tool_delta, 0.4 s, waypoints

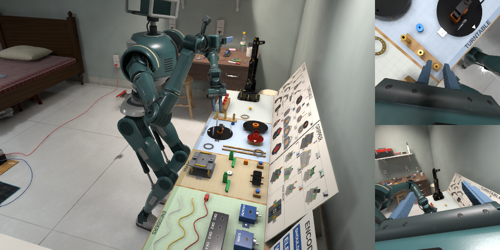R 138 254 1230, 55 7 83, 83 -9 -55, 110. L 188 704 1454, 9 92 -38, -97 0 -23, 28. Base. Camera 1547, 1 49 87, 100 -2 0

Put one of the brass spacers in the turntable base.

R500500500 L493498517500500500500 B500500500
